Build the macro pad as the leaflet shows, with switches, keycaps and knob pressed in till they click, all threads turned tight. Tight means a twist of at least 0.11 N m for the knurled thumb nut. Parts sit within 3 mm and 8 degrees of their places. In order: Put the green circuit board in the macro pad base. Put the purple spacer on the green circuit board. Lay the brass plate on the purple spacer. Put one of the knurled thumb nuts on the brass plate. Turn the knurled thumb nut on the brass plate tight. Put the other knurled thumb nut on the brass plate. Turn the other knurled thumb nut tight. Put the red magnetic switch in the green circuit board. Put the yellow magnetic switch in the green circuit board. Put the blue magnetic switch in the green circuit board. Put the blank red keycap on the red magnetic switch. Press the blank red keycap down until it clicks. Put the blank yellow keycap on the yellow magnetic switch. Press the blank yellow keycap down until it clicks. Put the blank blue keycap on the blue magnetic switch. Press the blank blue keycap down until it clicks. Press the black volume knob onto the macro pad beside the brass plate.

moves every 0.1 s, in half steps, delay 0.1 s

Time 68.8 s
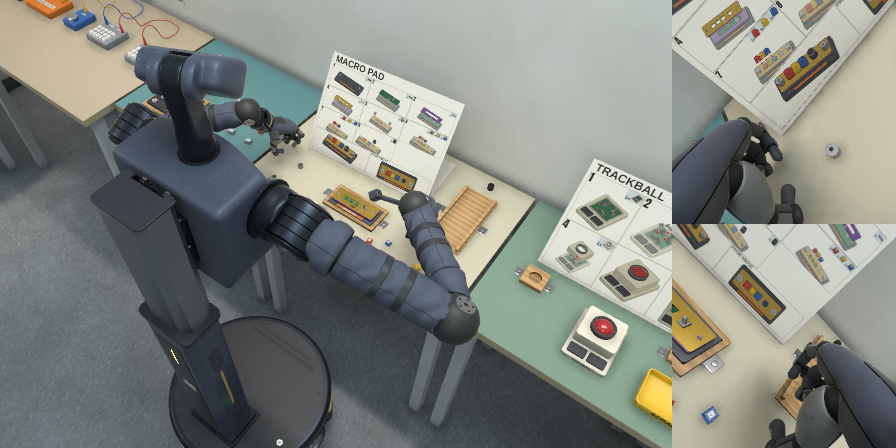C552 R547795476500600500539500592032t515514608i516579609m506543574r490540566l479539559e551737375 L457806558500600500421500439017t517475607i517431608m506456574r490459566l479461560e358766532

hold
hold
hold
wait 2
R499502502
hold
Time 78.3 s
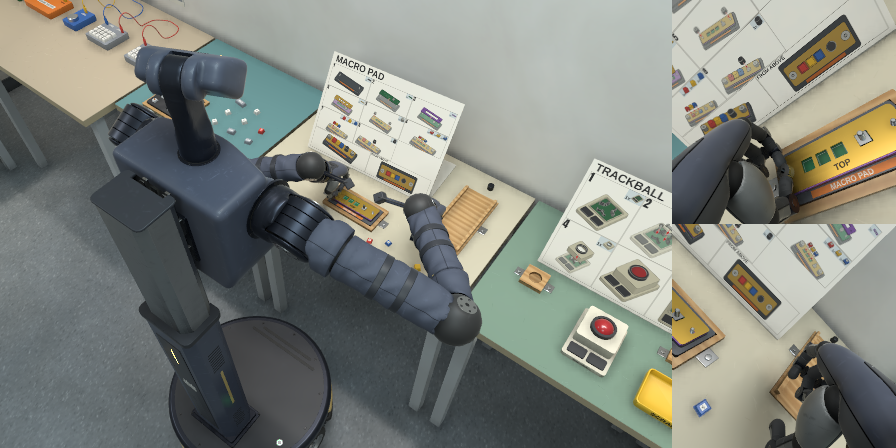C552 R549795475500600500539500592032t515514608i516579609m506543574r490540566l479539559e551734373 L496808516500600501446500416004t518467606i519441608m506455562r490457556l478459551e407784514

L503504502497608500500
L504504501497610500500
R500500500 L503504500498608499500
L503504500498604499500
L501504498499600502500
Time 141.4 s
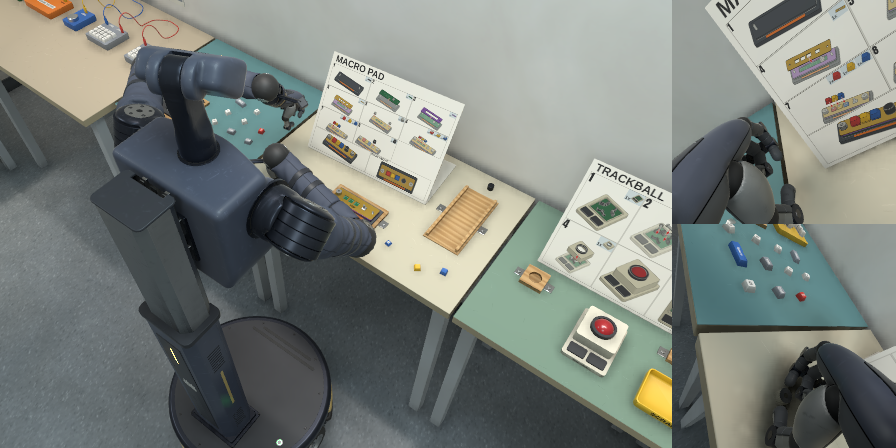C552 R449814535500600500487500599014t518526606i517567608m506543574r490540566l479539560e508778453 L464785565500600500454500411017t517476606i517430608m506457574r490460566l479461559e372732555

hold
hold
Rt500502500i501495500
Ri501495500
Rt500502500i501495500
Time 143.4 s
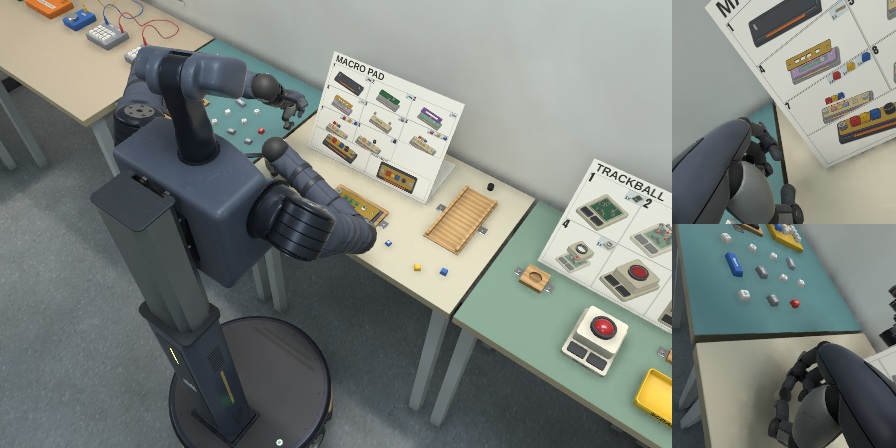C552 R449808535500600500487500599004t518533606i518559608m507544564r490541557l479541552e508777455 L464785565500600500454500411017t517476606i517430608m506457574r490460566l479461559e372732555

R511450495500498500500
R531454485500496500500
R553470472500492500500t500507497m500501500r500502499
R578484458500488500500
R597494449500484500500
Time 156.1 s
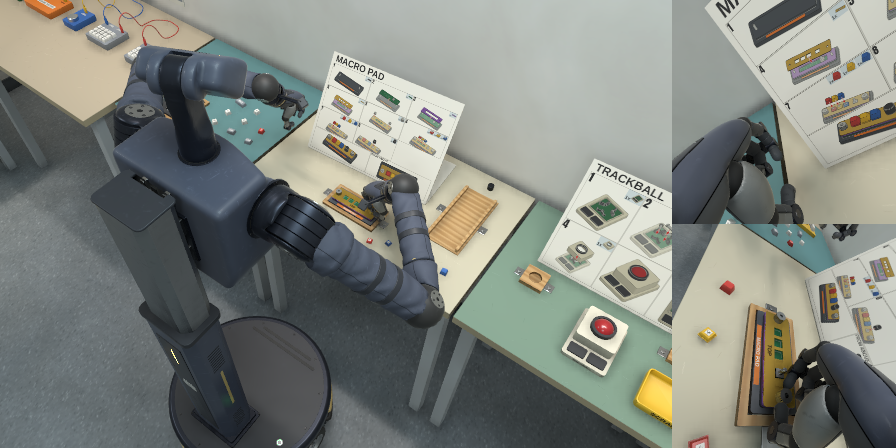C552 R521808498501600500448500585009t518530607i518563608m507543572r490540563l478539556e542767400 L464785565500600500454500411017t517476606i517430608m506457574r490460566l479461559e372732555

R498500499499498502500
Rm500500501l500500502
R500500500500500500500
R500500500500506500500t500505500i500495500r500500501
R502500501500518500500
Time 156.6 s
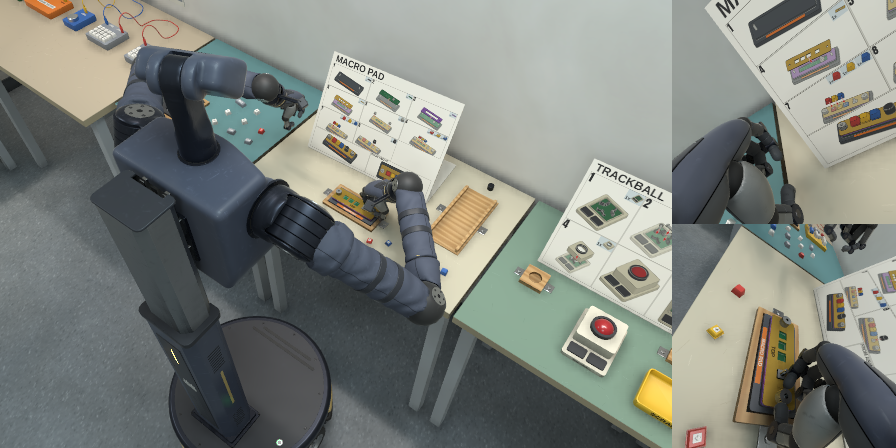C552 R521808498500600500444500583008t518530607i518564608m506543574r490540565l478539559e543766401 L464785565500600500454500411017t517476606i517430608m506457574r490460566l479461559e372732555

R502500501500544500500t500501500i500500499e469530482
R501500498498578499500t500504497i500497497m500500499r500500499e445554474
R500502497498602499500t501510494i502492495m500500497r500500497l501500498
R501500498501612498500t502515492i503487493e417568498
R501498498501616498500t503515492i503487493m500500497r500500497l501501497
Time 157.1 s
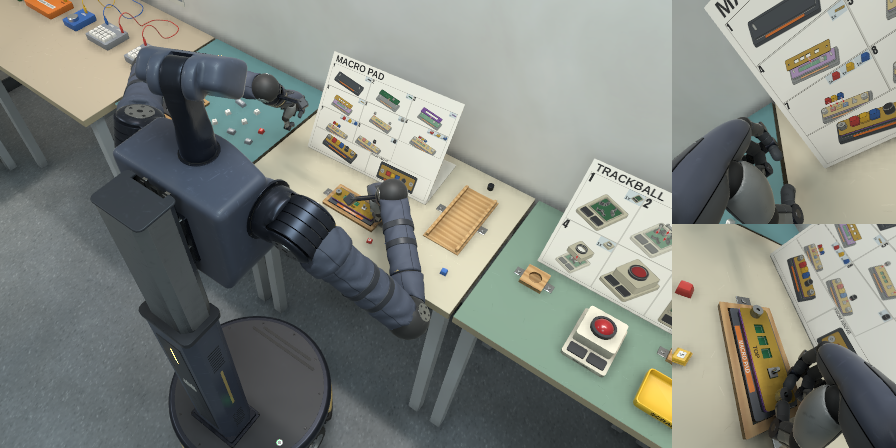C552 R521808497500600499505501600004t517533606i519560607m507543572r491540564l479539558e528779396 L464785565500600500454500411017t517476606i517430608m506457574r490460566l479461559e372732555

R498498499501618498500t503516492i502486493m500500497r500500497
R497500500498618499500m500500497l500500498
R496500502498616499500t503515493i497488493m500500497r500500497l500500498
R496498502498594499500t505513493m500500497l500500498e437520575
R499498502498548499500t506512494i497490494m500500497r500500497l500501498
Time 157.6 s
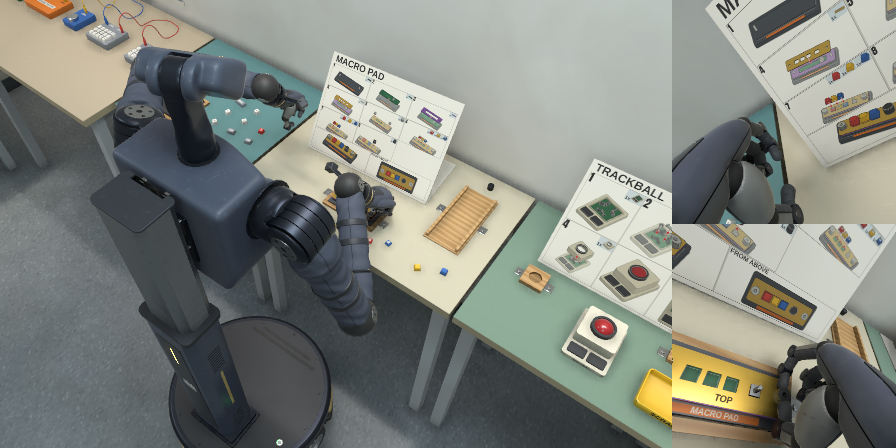C552 R521808496499600500586500551003t514533606i524559607m507543568r491540561l479540555e505792410 L464785565500600500454500411017t517476606i517430608m506457574r490460566l479461559e372732555

R500500500498514499500t504511494i502491495m500500497l500501498
Ri502492496r499501498l500501498
Rt502510495m500501498l500501498
R500500503500494500500t501505498i501496498m500501500l500500499
R500500503500484500500t500501500i500499500m500500501r501499501l500499501
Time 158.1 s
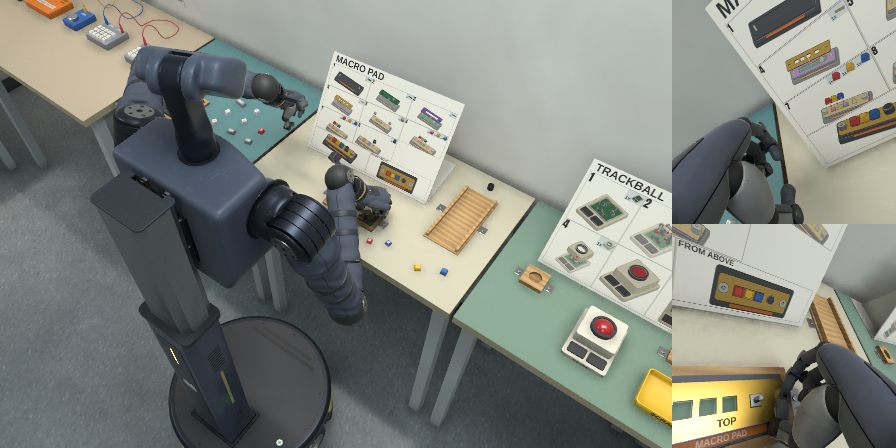C552 R521808496500600500595500531004t518533606i519560608m507544564r490540557l478541552e502793415 L464785565500600500454500411017t517476606i517430608m506457574r490460566l479461559e372731555

R500500503500458500500t500499500i500501500
R502500504499420502500t500497500i500503500e569476439
R503500502499394502500t500497500i499503500
R503500502500386500500
R500500503502384501500
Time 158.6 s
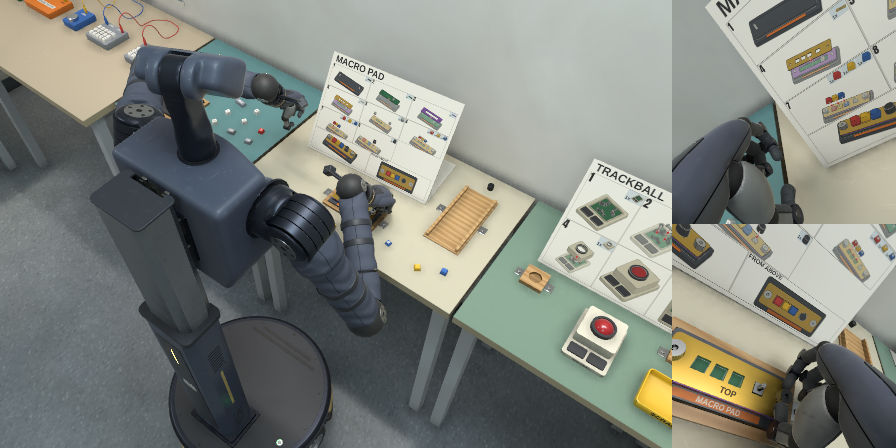C552 R521808497500600499565501576008t518530607i519562608m507544565r491539558l478540553e515788403 L464785565500600500454500411017t517476606i517430608m506457574r490460566l479461559e372732555

R498498503500384503500m500499504r500500502l500500502
R500498503500386503500t500501500i500501500m500500506r499501505l501499504
R500498503500388503500m500500506l500500503
R500498503503408502500m500500505r499500503l500500503
R500498503503450502500r500500502l500500502
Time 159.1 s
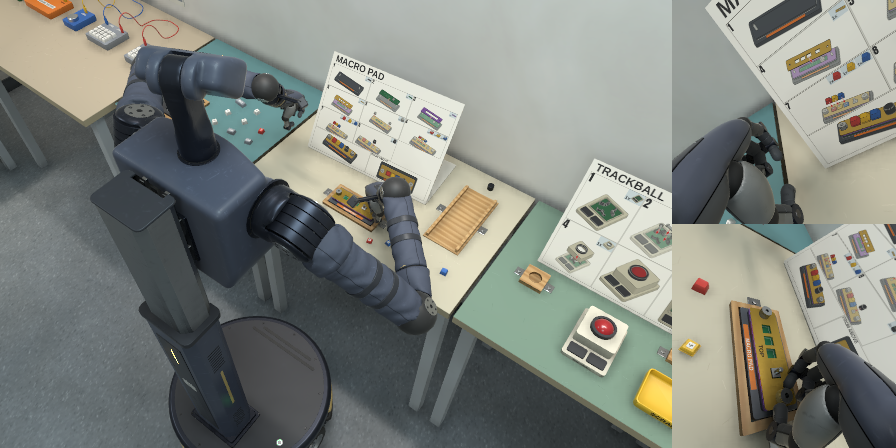C552 R521808498501600499463502593009t518530607i518564608m507543570r490540562l479540556e540769399 L464785565500600500454500411017t517476606i517430608m506457574r490460566l479461559e372731555

R500498500m500500502r500500502
R498498499r500500502l500500501
Rl500500501
R500500500500504500500t499505500i500495500m500500501r500500501l501499502
R500500500500514500500
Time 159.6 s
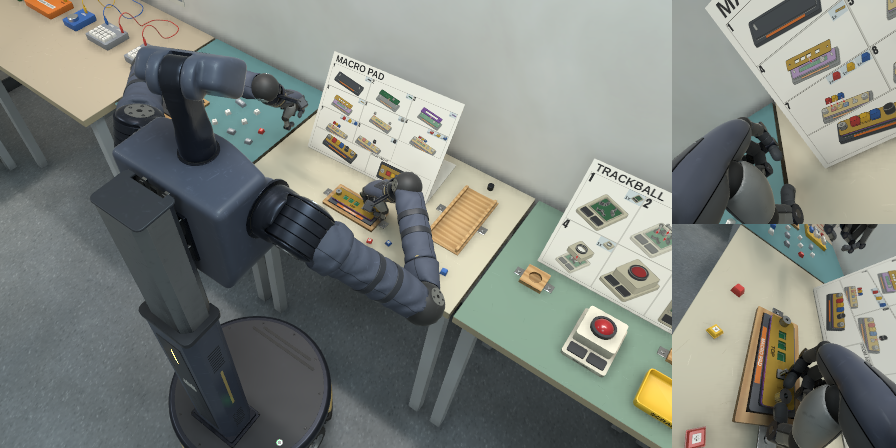C552 R521808498500600500444500583009t518530607i518564608m507543573r490540565l478540558e542767401 L464785565500600500454500411017t517476606i517430608m506457574r490460566l479461559e372731555

R500500500500536500500t500500499i500499499e480520483
R500500500500572500500t501505497i501496497m500501499r500501499l500500499e449550475
R500502497500600500500t502511493i502491494m500500497r500500497l500500497
R500500497500612500500t502517491i503486492e418568494
R500498497498614499500t502515492i502487493m500500497r500500497l501500497
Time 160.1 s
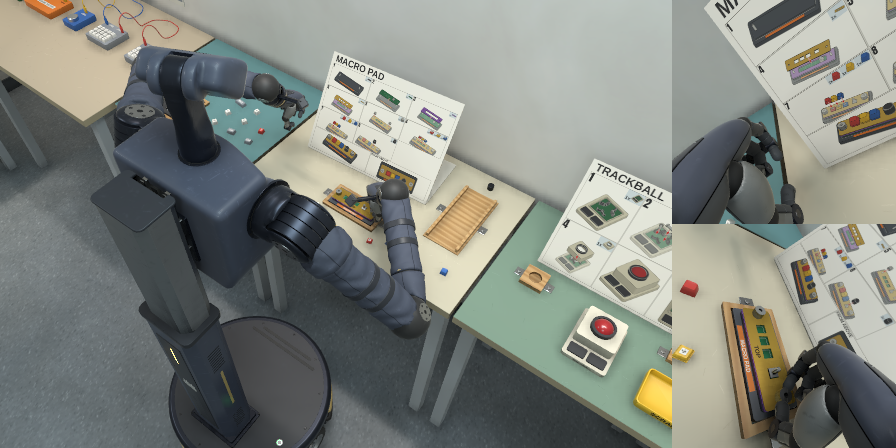C552 R521808497500600500491500600004t517533606i518560606m507544573r490540565l479539559e533775396 L464785565500600500454500411017t517476606i517430608m506457574r490460566l479461559e372732555

R498498499498616499500t502516492i502486493m500500497r500500497l501501497
R498500499500618497500t502515492i502487493m500500497r500500497
R498500499500618497500t502514493m500500497r500500497l500500498
R498500499500602500500t502513493i502489494m500500497r500500497l500500498e424526580
R498500499500558500500i502490494m500500497l500500498
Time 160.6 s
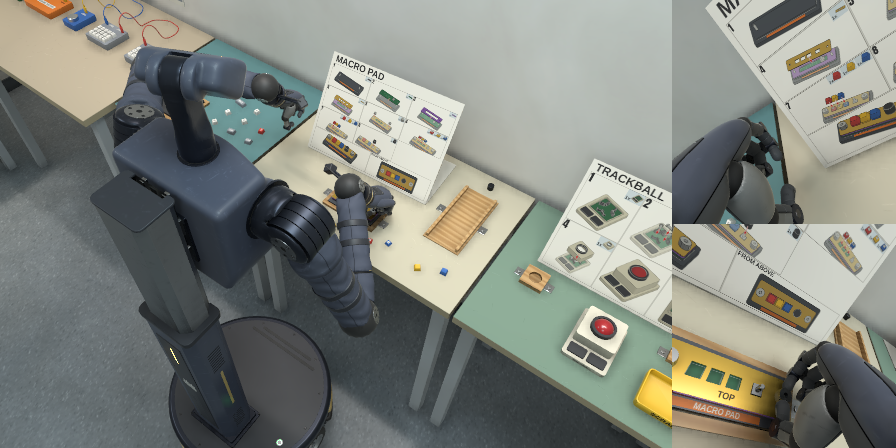C552 R521808496500600500584500554003t517533606i518560607m507543568r490540560l479540554e506792409 L464785565500600500454500411017t517476606i517430608m506457574r490460566l479461559e372732555

R500498500498518499500t502512494i502490495m500500497r500501498l500501498
Rt502511494i502491495
Rt501507497i501494497m500501498r499501499l500501499
R502500501500496500500t500504498i500497498r500500499
R502500501500486500500t500501500i500499500m500500501r500499500
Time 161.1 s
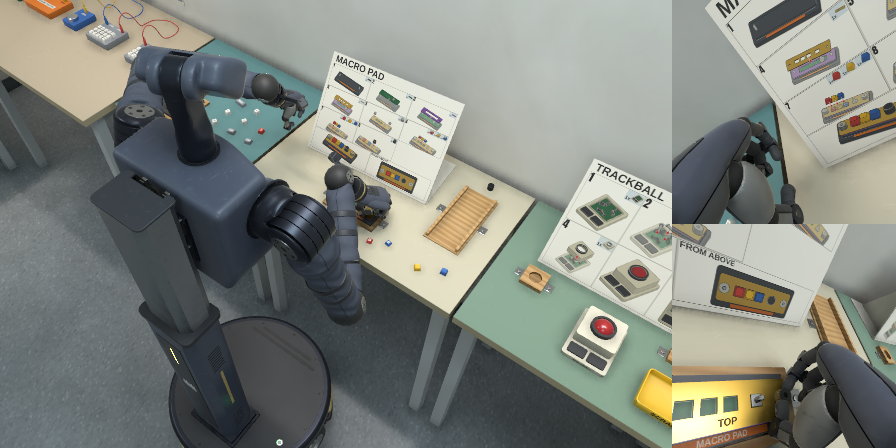C552 R521808496500600500595500532004t517533607i518560607m507544564r490541557l479541552e502793414 L464785565500600500454500411017t517476606i517430608m506457574r490460566l479461559e372732555

R502500501499466502500t500499500i500501500l500499501
R503500502499430502500t500498501i500502500r500500501e562478446
R502500504500398500500t500498501i500502500
R503500502500386500500t500498500i500502500
R502500501500384503500
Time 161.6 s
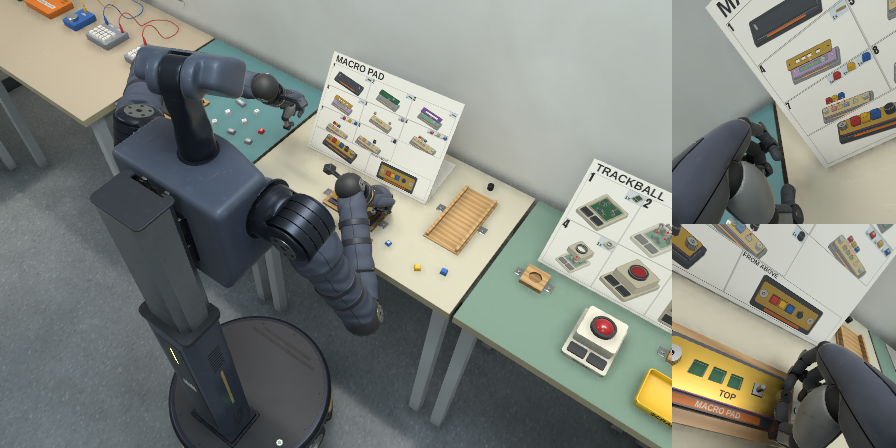C552 R521808497501600499568500573007t517531608i518562607m507544565r490540558l478540553e514789404 L464785565500600500454500411017t517476606i517430608m506457574r490460566l479461559e372731555

R499500504500384503500t500500499
R499500504500386503500m500500501r500500501l501500501
R499498502500388503500m500500505r500500502l501499504
R499498502502400504500
R500498503503442502500r500500502l500500502
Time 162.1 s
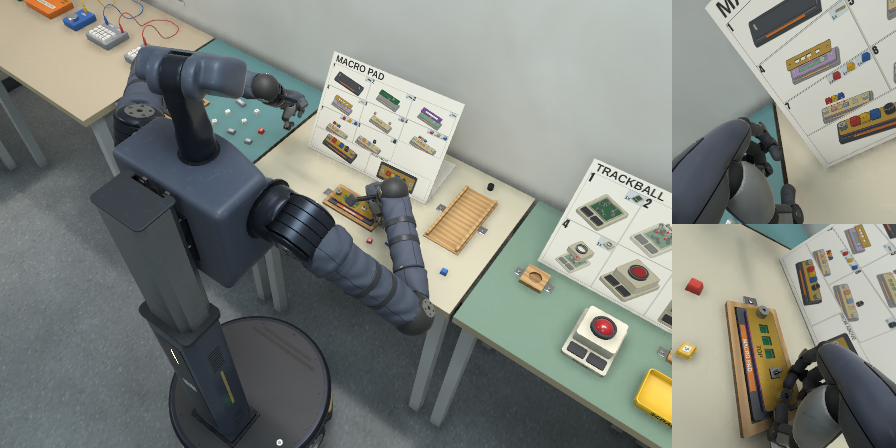C552 R521808498501600499467502595009t517530607i518563608m507543567r491540559l479540554e539770398 L464785565500600500454500411017t517476606i517430608m506457574r490460566l479461559e372731555

R500498500502480501500m500500503r500500502l500500502
hold
Rr500500502
R500500500500504500500t500505499i500495500m499500503r499500504l500500503
R502500501500514500500t500504498i500497499l500500502
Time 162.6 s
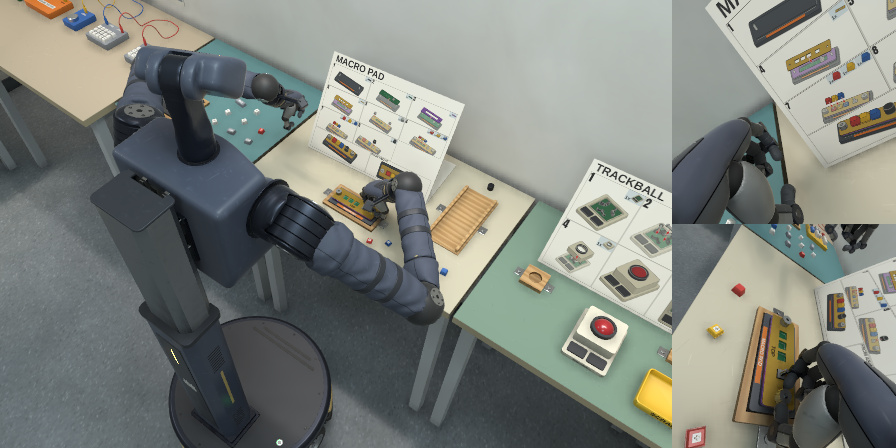C552 R521808498500600500444500583009t517530607i518563608m507543572r491540562l479539557e542767401 L464785565500600500454500411017t517476606i517430608m506457574r490460566l479461559e372731555

R500500500500530500500t501510496i501492496m500500499r500501500l500501499e486514485
R498500499500564500500t502515492i503488492m500500497r500500497l501500497e453544476
R500500497500594500500t502516492i503487492r500500497l501501497e430562473
R500500497500610500500t502516492i502486493m500500497r500500497l501501498
R497500498500614500500m500500497r500500497l501501498
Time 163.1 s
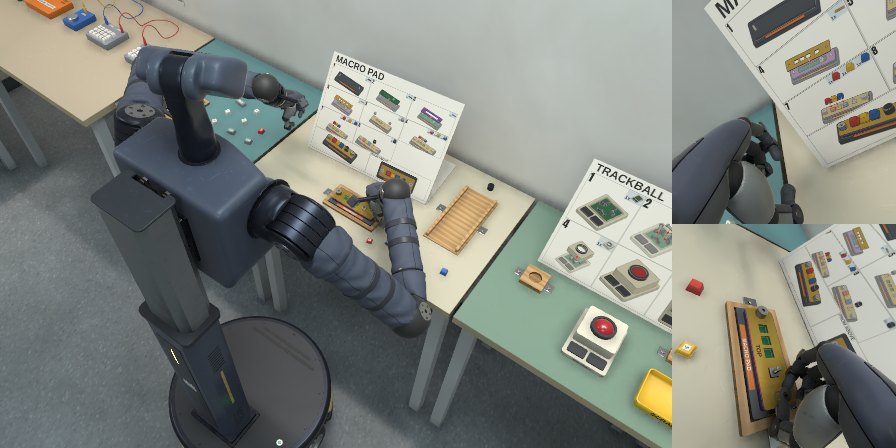C552 R522808497500600500486500599004t517533606i520560607m506543571r490540562l479539557e533775396 L464785565500600500454500411017t517476606i517430608m506457574r490460566l479461559e372732555

R498500499500616500500t503515492i500487492m500500497l500500498
R498500499498618499500t503513492i502488493m500500497r500501497l500500498
R498500499498618499500t502512493i502489494m500500497l500500498
R497500500498608499500t502512494i502490495m500500497r500501497l500501498e416532584
R497500500500568497500t502511494m500500497l500501498
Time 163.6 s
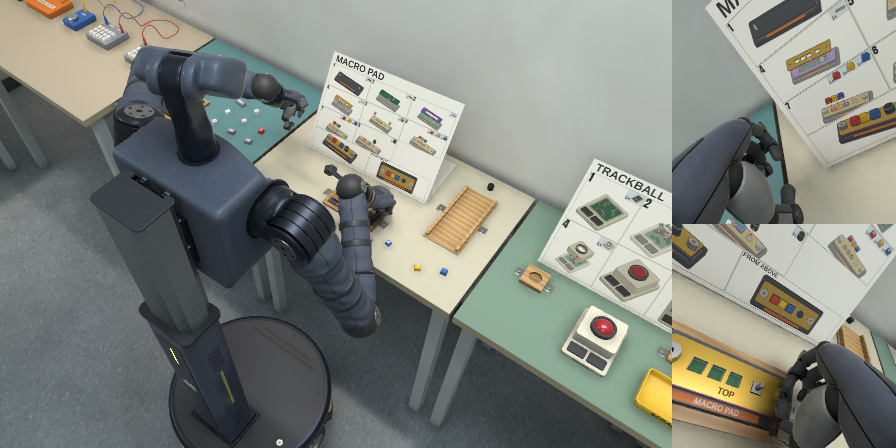C552 R521808496499600500582501558003t518533606i518560607m506543566r490541558l479540553e507792408 L464785565500600500454500411017t517476606i517430608m506457574r490460566l479461559e372732555

Rm500501498r500501498
Rt502510495i501491495l500501499
R500500503499500502500m500502499r499502499
Ri500492495
R500500503500498500500t501507497i500494497r500501500
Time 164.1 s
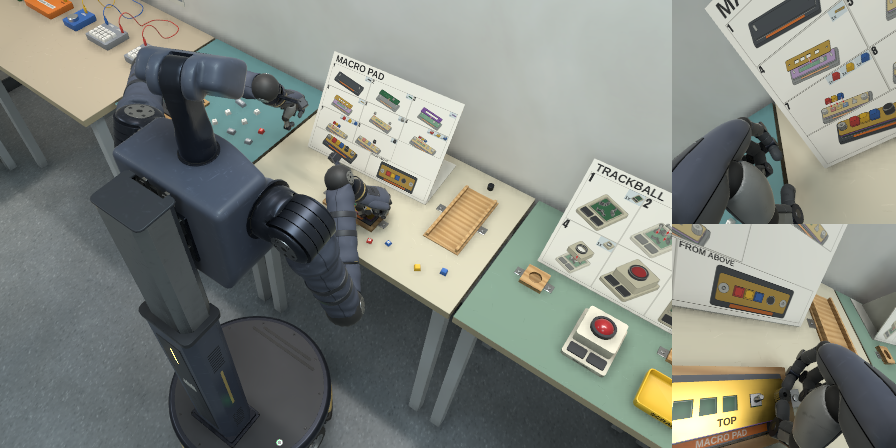C552 R521808496500600500595500531004t517533606i519560607m506545563r490542556l478542551e501793415 L464785565500600500454500411017t517476606i517430608m506457574r490460566l479461559e372732555

R500500503500488500500t501502499i501498499m500499500r500499500
R502500501500472500500t500499500i500501500m500499501r501499500
R503500502500436500500t500498500i500502500e557482450
R502500504500402500500t500497501i500503500
R503500502499388502500t500498500
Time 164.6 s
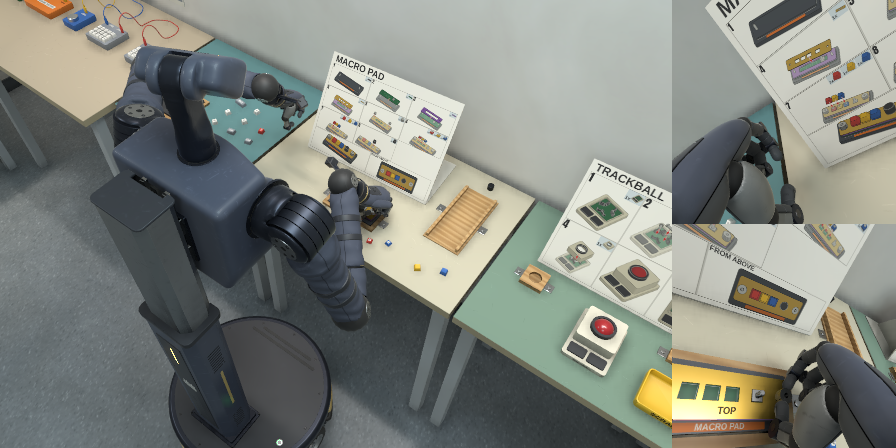C552 R521808497500600500584500554006t518532607i518561608m506544563r491542556l478542551e507792409 L464785565500600500454500411017t517476606i517430608m506457574r490460566l479461559e372732555

R502500501499384502500
R500500503502384501500
R500500503502384501500m500499504r500499504l500498503
R499498502500386503500m500499506l500499503
R500498503500394503500i499500500m500500506r499499503l501498505
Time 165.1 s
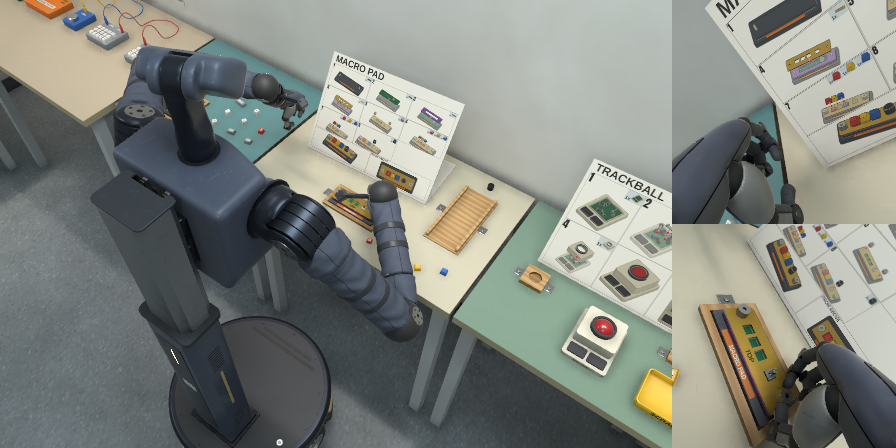C552 R521808497501600499492501600009t518530607i519563608m506544564r491542557l478542552e534775396 L464785565500600500454500411017t517476606i517430608m506457574r490460566l479461559e372732555

R500498503503432502500m500500506r499499505l500500503
Rl500500503
R498498499499496502500r500500504l500500502
Rm500500501r500500502
R500500500m500500501r500500502
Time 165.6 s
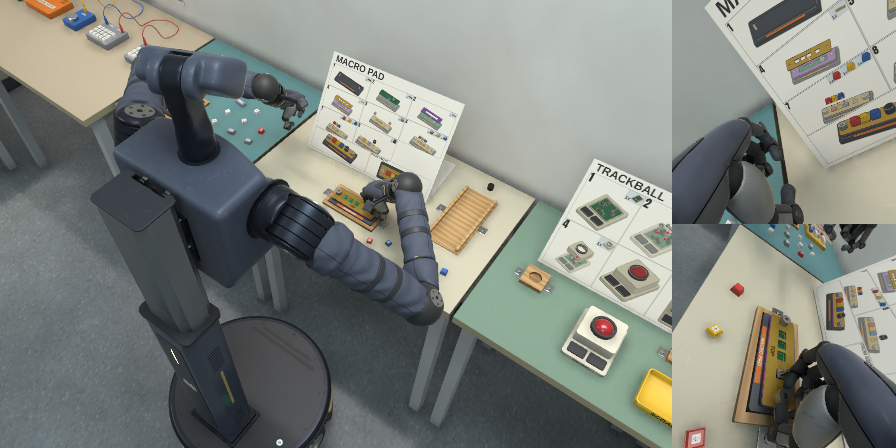C552 R521808498500600500444500583009t518530607i518563608m506543573r490540564l478540557e542768401 L464785565500600500454500411017t517476606i517430608m506457574r490460566l479461559e372732555

Rl501500501
Rm500500501
R500500500500504500500t500505500i500495500r500500501l501499502
R500500500500516500500l500499501
R501500498500540500500t500502500i500498500e484514478
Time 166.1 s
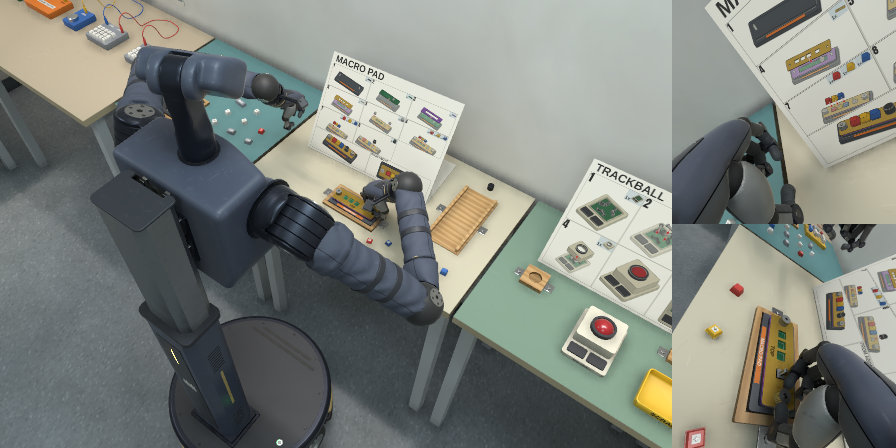C552 R521808498500600500445500584008t518531607i518563608m506543574r490540566l479540559e542768401 L464785565500600500454500411017t517476606i517430608m506457574r490460566l479461559e372732555

R500502497500574500500t501503498i501498498r500500499
R500502497498600499500t502509495i502492495m500500497r500500497l500500498e445548474
R500500497501612498500t502515492i502487492l501500497
R498498499501616498500i502488493m500500497r500500497
R498498499500616497500t502514493i503487493m500500497r500500497l501501497
